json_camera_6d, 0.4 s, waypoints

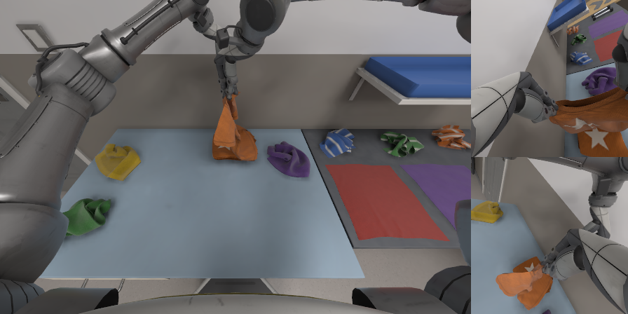R -21 -187 468, 0 66 75, -55 -63 55, 0, tips 18 45 134, 26 55 136, 6 53 136, -11 51 132. L -30 -314 579, 0 67 74, -87 36 -33, 0, tips 18 -46 134, 26 -52 135, 6 -53 136, -11 -51 132. Base. Head 0 48. Camera 1340, 0 -67 -75
{"right": {"position": [-0.021, -0.187, 0.468], "rotation": [-0.836, 0.414, -0.361, -0.549, -0.631, 0.548], "gripper": 0.000, "thumb": [0.018, 0.045, 0.134], "index": [0.026, 0.055, 0.136], "middle": [0.006, 0.053, 0.136], "ring": [-0.011, 0.051, 0.132]}, "left": {"position": [-0.030, -0.314, 0.579], "rotation": [0.488, 0.650, -0.583, -0.873, 0.363, -0.326], "gripper": 0.000, "thumb": [0.018, -0.046, 0.134], "index": [0.026, -0.052, 0.135], "middle": [0.006, -0.053, 0.136], "ring": [-0.011, -0.051, 0.132]}, "base": [0.000, 0.000, 0.000], "head": [-0.001, 0.837]}

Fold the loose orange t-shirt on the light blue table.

{"right": {"position": [-0.011, -0.206, 0.417], "rotation": [-0.815, 0.436, -0.383, -0.580, -0.623, 0.525], "gripper": 0.000, "thumb": [0.023, 0.085, 0.112], "index": [0.018, 0.029, 0.123], "middle": [0.005, 0.039, 0.127], "ring": [-0.011, 0.052, 0.131]}, "left": {"position": [-0.020, -0.340, 0.535], "rotation": [0.481, 0.653, -0.586, -0.877, 0.359, -0.320], "gripper": 0.000, "thumb": [0.023, -0.086, 0.111], "index": [0.018, -0.029, 0.123], "middle": [0.005, -0.040, 0.128], "ring": [-0.011, -0.052, 0.132]}, "base": [0.000, 0.000, 0.000], "head": [-0.001, 0.837]}
